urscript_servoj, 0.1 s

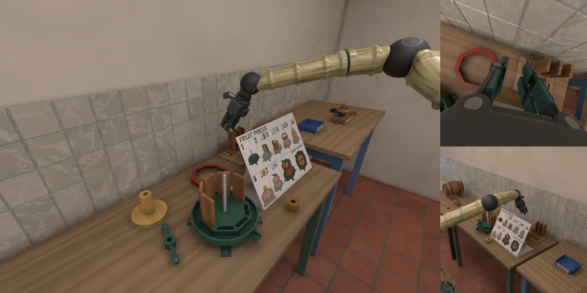R joints 120 31 55 81 100 51 38, 981 -168 236, 50 9 -86, 17 -99 0, 30. Torso joints 564. Base. Camera 301 409 575, 71 -54 -45, -62 -78 -2
servoj([2.0973, 0.5367, 0.9528, 1.4206, 1.7535, 0.8977, 0.6626])
rq_move(188)
set_torso([0.564])
set_base([0.000, 0.000, 0.0000])

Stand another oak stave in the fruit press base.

servoj([2.0411, 0.5477, 0.9650, 1.3243, 1.7748, 0.8801, 0.5522])
set_base([0.000, 0.000, 0.0001])
